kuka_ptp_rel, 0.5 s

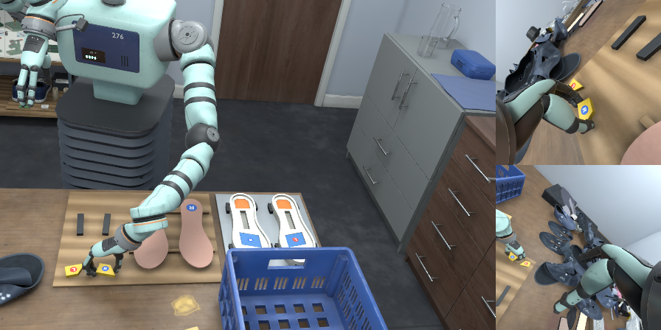R joints 136 47 -98 101 -111 84 -122, 496 -16 411, 0 0 -100, 100 0 0, 81, tips 13 -10 103, 18 89 104, 3 90 105. L joints 57 29 -35 49 103 -76 -41, 606 159 21, 0 0 -100, -31 95 0, 37, tips 13 -15 105, 18 -64 105, 3 -64 105. Torso joints 240. Base. Camera 1394 431 961, -81 2 -58, -9 98 16

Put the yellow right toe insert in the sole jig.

L: PTP_REL {A1 -0.08, A2 0.25, A3 -0.08, A4 0.75, A5 -0.02, A6 -0.14, A7 0.64}
L: GRIP(17.8)
L: SET_thumb({thumb_x -0.1, thumb_y -3.3, thumb_z -0.8})
L: SET_index({index_x 0.1, index_y 2.5, index_z -0.8})
L: SET_middle({middle_x 0.0, middle_y 0.7, middle_z -0.9})
